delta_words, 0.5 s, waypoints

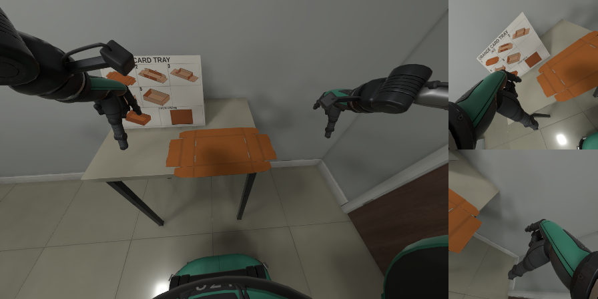R 320 302 388, 14 97 18, -2 -18 98, 72, tips 15 -12 123, 15 105 124, 6 44 74, -10 40 67, -21 39 60. L -216 235 271, 0 100 0, 10 0 -99, 72, tips 15 12 123, 15 -106 124, 6 -43 75, -10 -40 67, -21 -39 60. Camera 490, 1 76 65, 100 -1 0

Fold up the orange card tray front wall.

R left 50 down 81 near 18 tipaway 5 ccw 5 tipleft 2 close 1t500500500i500500500m500500500r500500500l500500500 L down 1 open 1t500500500i500500500m500500500r500500500l501500500
